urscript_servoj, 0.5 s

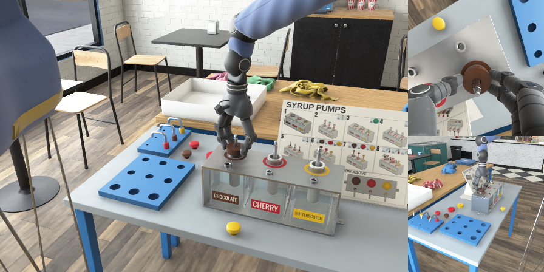R joints 84 71 -114 116 -64 -15 80, 542 -482 185, 0 0 -100, 61 79 0, 46, tips 0 -35 176, 15 34 178, -15 33 178. Torso joints 928. Base. Camera -485 -648 727, 87 23 -44, 24 -97 -2
servoj([1.4657, 1.2436, -1.9893, 2.0284, -1.1185, -0.2563, 1.3894])
rq_move(178)
set_thumb([0.000, -0.035, 0.176])
set_index([0.015, 0.034, 0.178])
set_middle([-0.015, 0.033, 0.178])
set_torso([0.928])
set_base([0.000, 0.000, 0.0000])

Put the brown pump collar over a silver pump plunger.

servoj([1.4272, 1.2473, -1.9455, 2.0280, -1.1283, -0.2613, 2.3466])
rq_move(203)
set_thumb([0.000, -0.016, 0.171])
set_index([0.015, 0.019, 0.175])
set_middle([-0.015, 0.018, 0.174])
set_base([0.000, 0.000, 0.0002])
